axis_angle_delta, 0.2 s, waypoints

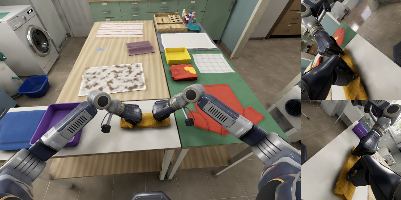R 470 -68 42, 15 3 -99, 0 100 3, 0, tips 15 38 125, 17 52 126, 7 45 63, -10 43 56, -22 42 51. L 461 54 33, 15 0 -99, 1 100 0, 0, tips 15 -40 125, 16 -53 126, 6 -43 70, -10 -40 62, -21 -39 56. Base. Camera 111 -4 620, 65 -3 -76, -5 -100 0

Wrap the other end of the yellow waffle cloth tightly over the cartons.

right position: 0.0 0.0 0.0; thumb: 0.3 3.1 -1.5; index: 0.6 -3.0 -1.6; middle: 0.0 -0.1 0.1; ring: 0.0 0.0 0.0; little: 0.1 -0.1 0.1
left position: 0.0 0.0 -0.1; thumb: 0.3 -3.1 -1.5; index: 0.6 3.0 -1.6; middle: 0.0 0.0 -0.3; ring: 0.0 0.0 -0.3; little: 0.0 0.0 -0.1
base: 0.0 0.0 0.0
